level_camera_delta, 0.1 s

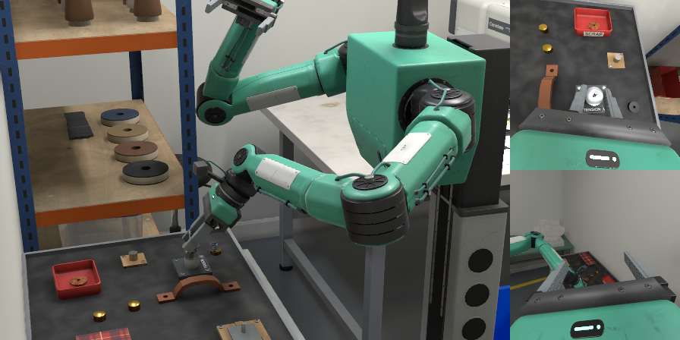R -46 340 1754, -33 11 -94, -89 -36 27, 110. L -141 749 1510, -65 76 -7, -11 0 99, 32. Camera 817, 0 37 93, 100 1 0

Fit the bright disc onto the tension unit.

R500500500 L500504500500500500490
